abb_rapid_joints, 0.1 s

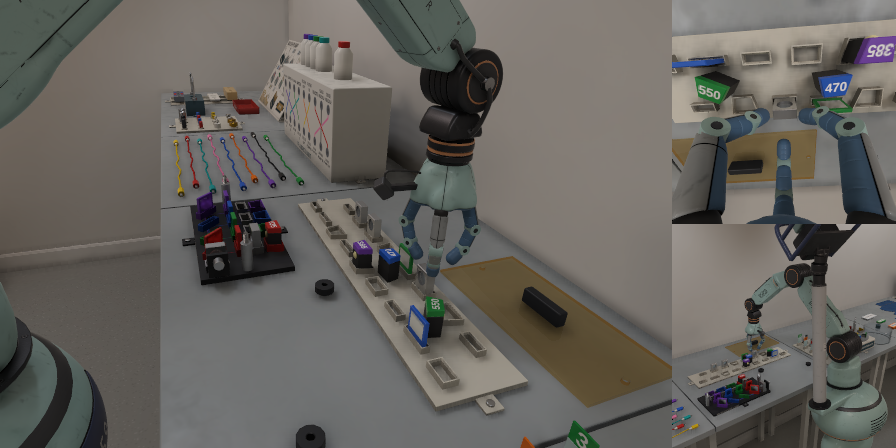R joints -8 34 91 -1 48 -46, 525 80 70, 0 0 -100, 57 82 0, 40, tips 0 -27 147, 24 14 147, -25 14 146. Torso joints 283. Base. Camera 185 -399 393, 32 84 -43, 94 -35 3
MoveAbsJ [-8.4,33.7,91.4,-1.3,47.7,-46.2], vmax, fine, tool0;
g_MoveTo 39.9;
Set_thumb [0.0,-27.5,147.0];
Set_index [24.1,14.0,146.7];
Set_middle [-24.7,14.1,146.4];
Set_torso [282.9];
Set_base [0.0,0.0,0.0];

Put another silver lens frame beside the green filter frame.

MoveAbsJ [-8.4,34.9,91.8,-1.3,45.9,-46.2], vmax, fine, tool0;
g_MoveTo 31.8;
Set_thumb [0.0,-21.6,147.0];
Set_index [20.1,11.0,146.6];
Set_middle [-21.0,12.2,146.4];
